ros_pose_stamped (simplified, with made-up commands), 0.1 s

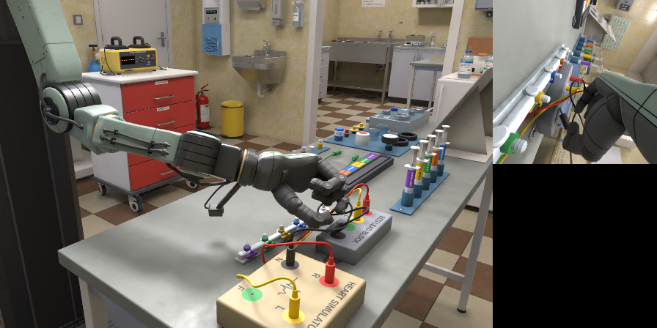R 742 232 67, 91 6 -41, -2 99 12, 9, tips 23 36 129, 24 76 130, 8 52 90, -13 48 80. Base. Camera 1053 -318 375, -66 68 -33, 72 70 1
pose: {position: {x: 0.7416, y: 0.2322, z: 0.0671}, orientation: {x: 0.025, y: 0.838, z: 0.055, w: 0.542}}
gripper: {position: 0.0091}
thumb: {thumb_x: 0.0226, thumb_y: 0.0362, thumb_z: 0.1289}
index: {index_x: 0.0235, index_y: 0.0764, index_z: 0.1304}
middle: {middle_x: 0.0081, middle_y: 0.0523, middle_z: 0.0898}
ring: {ring_x: -0.0133, ring_y: 0.0481, ring_z: 0.0795}
base: {forward: 0.0000, left: 0.0000, turn_left: 0.000}

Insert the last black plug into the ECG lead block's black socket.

pose: {position: {x: 0.7246, y: 0.2311, z: 0.0720}, orientation: {x: 0.025, y: 0.838, z: 0.054, w: 0.543}}
gripper: {position: 0.0083}
thumb: {thumb_x: 0.0225, thumb_y: 0.0368, thumb_z: 0.1290}
index: {index_x: 0.0235, index_y: 0.0761, index_z: 0.1304}
middle: {middle_x: 0.0074, middle_y: 0.0526, middle_z: 0.0895}
ring: {ring_x: -0.0133, ring_y: 0.0479, ring_z: 0.0802}
base: {forward: 0.0001, left: 0.0000, turn_left: -0.001}
